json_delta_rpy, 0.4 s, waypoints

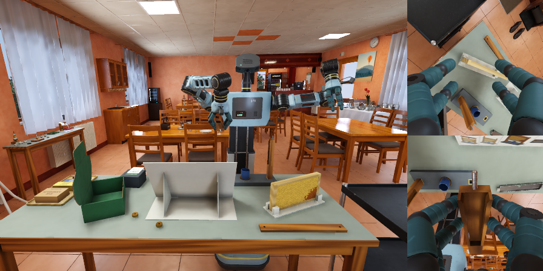R 480 -196 404, -34 -1 -94, 2 -100 0, 31, tips 19 -24 130, 19 24 131, -19 24 131, -19 -24 130. L 423 383 485, 44 -1 -90, 70 -63 35, 51, tips 18 34 131, 19 -34 131, -19 -33 131, -19 34 131. Base. Camera 1431 -241 590, -97 -4 -24, -3 100 -2

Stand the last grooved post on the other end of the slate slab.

{"right": {"position": {"x": -43.8, "y": 5.1, "z": -19.7}, "rotation": {"roll": 0.0, "pitch": -18.9, "yaw": -19.4}, "grip": 0.15, "thumb": {"thumb_x": 0.0, "thumb_y": 21.0, "thumb_z": -7.0}, "index": {"index_x": 0.0, "index_y": -35.4, "index_z": -18.2}, "middle": {"middle_x": 0.0, "middle_y": -36.0, "middle_z": -18.3}, "ring": {"ring_x": 0.0, "ring_y": 35.4, "ring_z": -18.4}}, "left": {"position": {"x": -0.2, "y": -1.2, "z": 0.4}, "rotation": {"roll": 0.1, "pitch": 0.0, "yaw": 0.0}, "index": {"index_x": 0.0, "index_y": 0.1, "index_z": 0.1}, "middle": {"middle_x": 0.0, "middle_y": 0.1, "middle_z": 0.1}, "ring": {"ring_x": 0.0, "ring_y": -0.1, "ring_z": 0.1}}}
